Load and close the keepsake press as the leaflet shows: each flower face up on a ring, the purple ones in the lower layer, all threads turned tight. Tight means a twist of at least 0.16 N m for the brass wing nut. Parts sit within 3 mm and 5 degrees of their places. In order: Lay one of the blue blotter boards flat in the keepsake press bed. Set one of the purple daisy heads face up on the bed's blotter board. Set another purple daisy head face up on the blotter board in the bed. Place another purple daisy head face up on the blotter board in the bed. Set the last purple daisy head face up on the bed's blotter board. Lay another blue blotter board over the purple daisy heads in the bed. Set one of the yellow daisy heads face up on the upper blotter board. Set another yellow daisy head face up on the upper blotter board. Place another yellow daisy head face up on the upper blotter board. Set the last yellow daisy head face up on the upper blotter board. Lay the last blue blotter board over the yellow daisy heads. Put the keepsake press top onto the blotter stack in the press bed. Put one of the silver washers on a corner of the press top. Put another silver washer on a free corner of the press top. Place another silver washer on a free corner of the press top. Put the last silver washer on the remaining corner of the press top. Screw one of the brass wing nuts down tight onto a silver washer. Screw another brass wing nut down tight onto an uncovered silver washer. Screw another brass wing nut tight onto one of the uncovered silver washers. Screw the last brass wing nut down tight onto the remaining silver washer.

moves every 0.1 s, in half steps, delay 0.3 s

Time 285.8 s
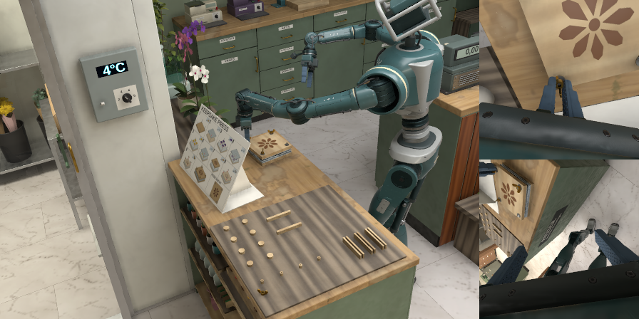C532 R561742783483582445531557576110e646692815 L487775719499600500490500400012e541715668

L502498499498606501500
L502498499499606502500
L502498499501606502500
L500498500500606500500
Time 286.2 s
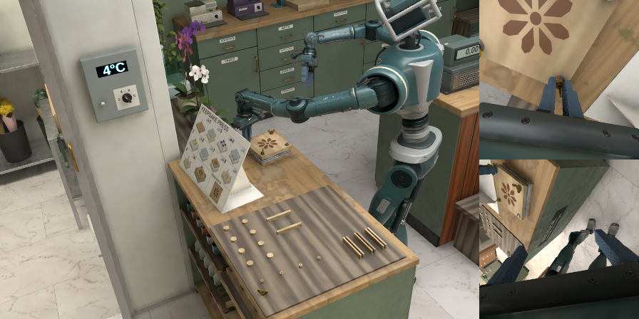C532 R561742783483582445531557576110e646692815 L487776720500600501421500439012e541714668

L500498500498606501500
L500498500499606502500e496488499
L500498500499606502500
L500498500501606502500
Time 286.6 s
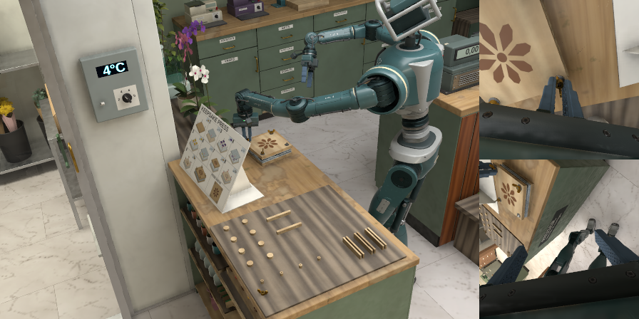C532 R561742783483582445531557576110e646692815 L487776720500600501401500516012e541713668

L500498500500606500500
L500498500499604502500
L500498500501606502500
L499498498500606500500
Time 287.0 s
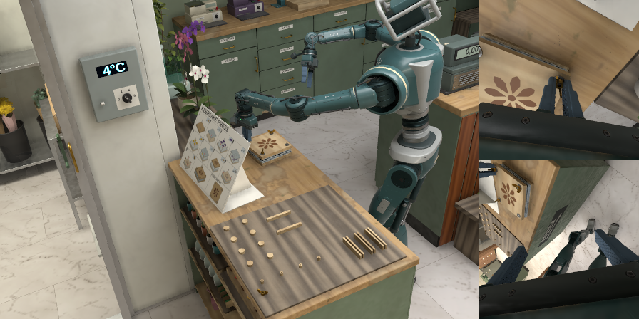C532 R561742783483582445531557576110e646692815 L487776720501600501444500583012e540712667

L499498498499606502500
L499498498501598502500
L500498500500560500500e498492501
L500498500500520500500
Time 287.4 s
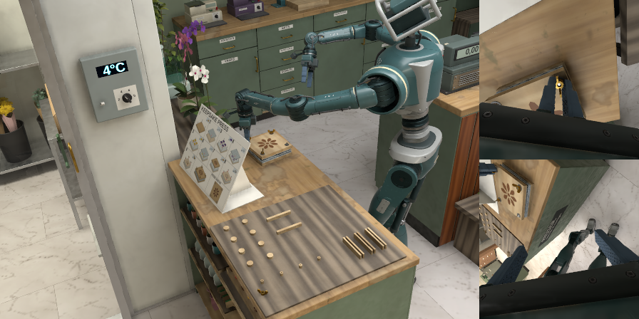C532 R561742783483582445531557576110e646692815 L487776720500600500521500598012e540712668

hold
hold
hold
hold
